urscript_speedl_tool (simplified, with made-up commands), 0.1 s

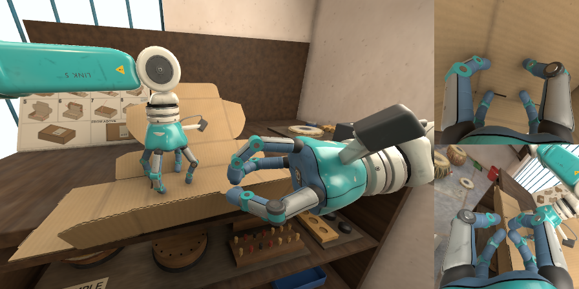R 18 110 156, -97 22 6, 8 5 100, 19, tips 0 -21 117, 12 0 114, 0 12 114, -10 0 113. L -104 189 298, -1 100 0, 99 1 -14, 67, tips 0 40 123, 40 0 123, 0 -40 123, -40 0 123. Base. Head -5 21. Camera 204, 0 35 94, 100 0 0

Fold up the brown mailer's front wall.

right: speedl(in_tool([-0.046, -0.002, -0.117, 0.21, -0.11, 0.37]), a=5)
right: rq_move(121)
right: set_thumb([0.000, 0.000, 0.000])
right: set_index([0.000, 0.000, 0.000])
right: set_middle([0.000, 0.000, 0.000])
right: set_ring([0.000, 0.000, 0.000])
left: speedl(in_tool([0.000, 0.000, 0.000, 0.00, 0.00, 0.00]), a=5)
left: rq_move(124)
left: set_thumb([0.000, 0.000, 0.000])
left: set_index([0.000, 0.000, 0.000])
left: set_middle([0.000, 0.000, 0.000])
left: set_ring([0.000, 0.000, 0.000])
set_base([0.000, 0.000, 0.00])
set_head([0.00, 0.00])
